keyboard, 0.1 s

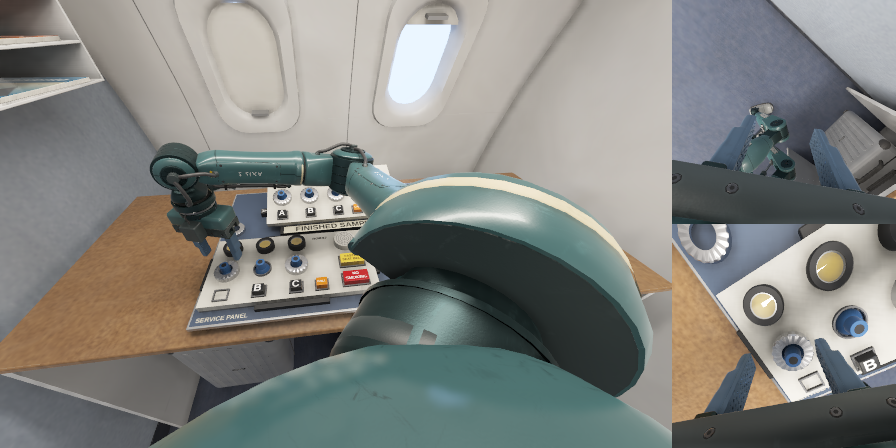R -257 381 333, 0 100 0, 99 0 -16, 66. L -417 280 -334, 0 100 0, -54 0 84, 60. Base. Head -57 42. Camera 476, 0 67 75, 100 0 0

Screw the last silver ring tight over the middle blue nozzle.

R> a2 r1 w7 q9
